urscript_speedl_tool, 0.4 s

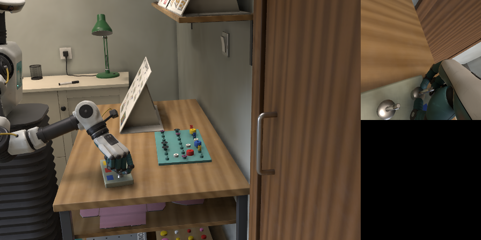R -213 565 1212, -1 100 0, 83 0 -55, 10, tips 18 29 107, 18 64 108, 7 44 65, -10 42 58, -22 41 52. Base. Camera 594, -1 30 95, 100 3 0

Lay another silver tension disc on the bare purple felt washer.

speedl(in_tool([0.000, -0.001, -0.034, 0.00, 0.00, 0.00]), a=5)
rq_move(205)
set_thumb([0.001, -0.021, 0.009])
set_index([-0.003, 0.024, 0.004])
set_middle([0.000, -0.001, 0.005])
set_ring([0.000, 0.000, 0.000])
set_little([0.000, 0.000, 0.000])
set_base([0.000, 0.000, 0.000])
